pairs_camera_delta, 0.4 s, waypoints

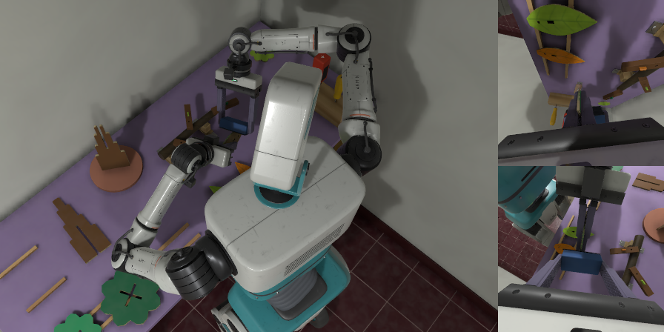R -39 -125 1491, -6 83 55, -89 -30 35, 89. L -52 -63 1498, 42 -17 89, -89 -30 36, 3. Base. Camera 1422, 2 -49 -87

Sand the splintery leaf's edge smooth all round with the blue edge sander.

R: position x=-5 y=+7 z=-8 rotation rx=-0.6 ry=+0.3 rz=-0.1 grip=-10 | L: position x=+0 y=-2 z=-3 rotation rx=+2.0 ry=+0.5 rz=-0.8 grip=-2 | base forward=+0 left=+0 turn_left=+0.0
